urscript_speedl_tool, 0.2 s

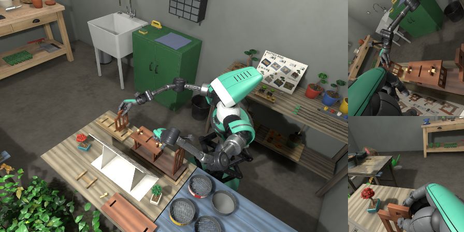R -257 1058 1086, -43 71 -56, -80 -1 60, 4, tips 16 40 125, 22 60 124, 4 59 127, -12 69 122, -28 72 109. L 11 908 725, -21 98 0, 17 3 -98, 15, tips 15 -26 124, 15 -68 126, 7 -43 74, -10 -41 66, -22 -39 59. Base. Camera 2112, 6 69 72, 100 -9 0

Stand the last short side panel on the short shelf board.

speedl(in_tool([0.120, -0.169, -0.106, 0.00, 0.00, 0.00]), a=5) # right
rq_move(255) # right
set_thumb([0.000, 0.000, 0.000]) # right
set_index([0.000, 0.000, 0.000]) # right
set_middle([0.000, 0.000, 0.000]) # right
set_ring([0.000, 0.000, 0.000]) # right
set_little([0.000, 0.000, 0.000]) # right
speedl(in_tool([0.000, 0.000, 0.000, 0.00, 0.00, 0.00]), a=5) # left
rq_move(215) # left
set_thumb([0.000, 0.000, 0.000]) # left
set_index([0.000, 0.000, 0.000]) # left
set_middle([0.000, 0.000, 0.000]) # left
set_ring([0.000, 0.000, 0.000]) # left
set_little([0.000, 0.000, 0.000]) # left
set_base([0.000, 0.000, 0.00])
